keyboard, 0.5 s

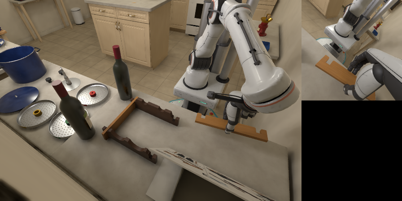R 295 500 352, 2 99 -11, 40 9 91, 45, tips 21 33 176, 34 99 178, 9 99 178, -15 60 80, -31 60 72. Base. Camera 595, -2 72 70, 100 3 0

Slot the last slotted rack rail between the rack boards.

> a51 r46 w11 k12 q16 l3 x15
